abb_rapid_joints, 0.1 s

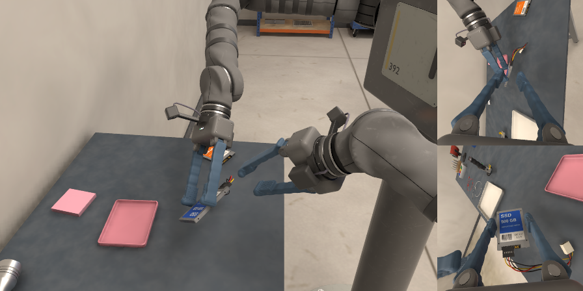R joints 96 31 -115 107 64 -24 -87, 569 55 127, 37 68 -64, 35 -74 -58, 68. L joints 49 61 -52 137 -134 63 -76, 472 107 197, 48 -62 -62, -54 35 -76, 30. Camera 657 616 627, -19 -81 -55, -97 24 -2
T_ROB_R: MoveAbsJ [95.5,30.5,-114.8,106.5,63.8,-24.2,-87.0], vmax, fine, tool0;
T_ROB_R: g_MoveTo 67.9;
T_ROB_L: MoveAbsJ [49.2,61.3,-52.4,136.8,-134.2,63.2,-76.3], vmax, fine, tool0;
T_ROB_L: g_MoveTo 30.4;

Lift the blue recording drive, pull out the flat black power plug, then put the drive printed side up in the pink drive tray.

T_ROB_R: MoveAbsJ [98.5,29.2,-116.5,106.4,68.6,-25.0,-87.1], vmax, fine, tool0;
T_ROB_R: g_MoveTo 58.5;
T_ROB_L: MoveAbsJ [47.9,57.1,-56.3,135.5,-141.2,61.1,-79.6], vmax, fine, tool0;
